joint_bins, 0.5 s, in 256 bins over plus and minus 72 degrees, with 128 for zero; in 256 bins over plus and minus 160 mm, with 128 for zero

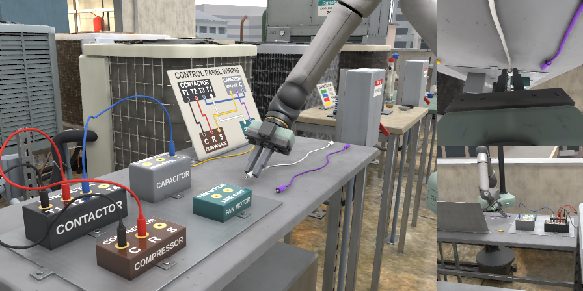R joints 30 33 10 117 71 38 35, 560 -56 35, 46 52 -72, -83 53 -15, 11. Torso joints 498. Base. Camera 641 851 328, 0 -97 -25, -100 0 1

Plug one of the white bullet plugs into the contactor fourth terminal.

107 120 131 120 110 104 107 1 128 128 128 128
